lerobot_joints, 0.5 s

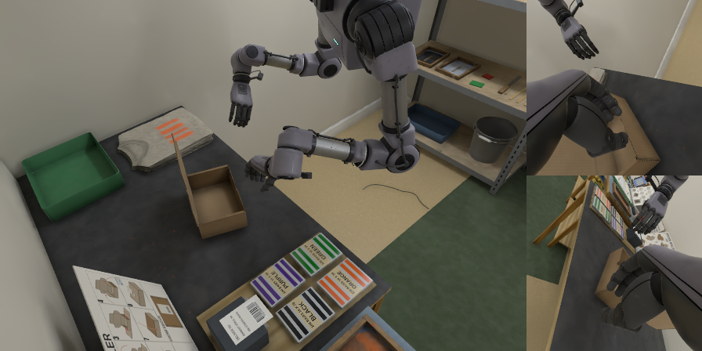R joints -14 10 127 52 -90 -86, 345 -175 172, 33 12 -94, -10 99 10, 26, tips 15 26 124, 22 67 125, 5 67 125, -13 67 122, -32 68 109. L joints -20 6 131 46 -87 -83, 323 165 173, 34 -8 -94, -3 100 -9, 26, tips 15 -26 124, 22 -67 125, 5 -67 125, -13 -68 121, -33 -68 109. Torso joints 612. Base. Camera 408 938 978, -8 -71 -70, -98 17 -6
{"right_j1.pos": -13.7, "right_j2.pos": 10.2, "right_j3.pos": 126.6, "right_j4.pos": 52.5, "right_j5.pos": -90.0, "right_j6.pos": -86.2, "right_grip.pos": 27, "right_thumb_x.pos": 14.8, "right_thumb_y.pos": 26.4, "right_thumb_z.pos": 124.2, "right_index_x.pos": 22.3, "right_index_y.pos": 67.5, "right_index_z.pos": 125.3, "right_middle_x.pos": 5.0, "right_middle_y.pos": 67.4, "right_middle_z.pos": 125.3, "right_ring_x.pos": -12.6, "right_ring_y.pos": 67.3, "right_ring_z.pos": 121.7, "right_little_x.pos": -32.5, "right_little_y.pos": 68.0, "right_little_z.pos": 109.4, "left_j1.pos": -19.6, "left_j2.pos": 5.7, "left_j3.pos": 131.5, "left_j4.pos": 45.7, "left_j5.pos": -86.8, "left_j6.pos": -83.5, "left_grip.pos": 27, "left_thumb_x.pos": 14.9, "left_thumb_y.pos": -26.3, "left_thumb_z.pos": 124.1, "left_index_x.pos": 22.2, "left_index_y.pos": -66.7, "left_index_z.pos": 125.3, "left_middle_x.pos": 5.0, "left_middle_y.pos": -67.3, "left_middle_z.pos": 125.2, "left_ring_x.pos": -12.6, "left_ring_y.pos": -67.5, "left_ring_z.pos": 121.4, "left_little_x.pos": -32.5, "left_little_y.pos": -68.4, "left_little_z.pos": 109.5, "t1.pos": 612.5, "forward.pos": 0.0, "left.pos": 0.0, "turn_left.pos": 0.0}

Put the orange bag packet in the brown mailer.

{"right_j1.pos": -13.5, "right_j2.pos": 10.0, "right_j3.pos": 126.5, "right_j4.pos": 52.3, "right_j5.pos": -90.0, "right_j6.pos": -86.3, "right_grip.pos": 27, "right_thumb_x.pos": 14.9, "right_thumb_y.pos": 26.5, "right_thumb_z.pos": 124.2, "right_index_x.pos": 22.4, "right_index_y.pos": 67.6, "right_index_z.pos": 125.8, "right_middle_x.pos": 5.0, "right_middle_y.pos": 67.4, "right_middle_z.pos": 125.3, "right_ring_x.pos": -13.0, "right_ring_y.pos": 67.3, "right_ring_z.pos": 121.7, "right_little_x.pos": -32.2, "right_little_y.pos": 68.1, "right_little_z.pos": 109.4, "left_j1.pos": -19.5, "left_j2.pos": 5.8, "left_j3.pos": 131.4, "left_j4.pos": 45.7, "left_j5.pos": -86.7, "left_j6.pos": -83.5, "left_grip.pos": 27, "left_thumb_x.pos": 14.9, "left_thumb_y.pos": -26.2, "left_thumb_z.pos": 124.1, "left_index_x.pos": 22.7, "left_index_y.pos": -66.8, "left_index_z.pos": 125.3, "left_middle_x.pos": 5.0, "left_middle_y.pos": -66.8, "left_middle_z.pos": 125.4, "left_ring_x.pos": -12.1, "left_ring_y.pos": -67.1, "left_ring_z.pos": 121.4, "left_little_x.pos": -32.4, "left_little_y.pos": -69.2, "left_little_z.pos": 109.5, "t1.pos": 612.5, "forward.pos": -61.9, "left.pos": -26.8, "turn_left.pos": -2.8}
